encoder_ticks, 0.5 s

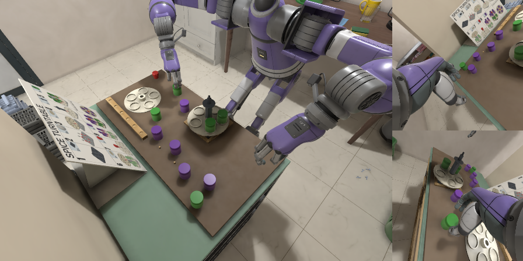R joints 133 75 -105 130 92 -47 -7, 425 -173 89, 0 -1 -100, 51 86 0, 51, tips 15 14 124, 24 80 125, 7 80 125, -10 41 66. L joints 143 80 -94 102 96 -66 0, 527 360 204, 0 0 -100, -92 38 0, 50, tips 15 -14 124, 24 -79 125, 7 -79 125, -10 -40 66. Torso joints 310. Base. Camera 845 431 652, -41 -47 -79, -73 68 -3
3566,2898,854,3522,3095,1510,1972,51,15,14,124,24,80,125,7,80,125,-10,41,66,3673,2955,975,3204,3145,1295,2046,50,15,-14,124,24,-79,125,7,-79,125,-10,-40,66,310,0,0,2048

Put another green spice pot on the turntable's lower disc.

3540,2898,845,3514,3077,1537,1963,51,15,14,124,24,80,125,7,80,125,-10,41,66,3673,2955,974,3206,3142,1295,2050,50,15,-14,124,24,-78,125,7,-79,125,-10,-41,65,310,0,0,2048
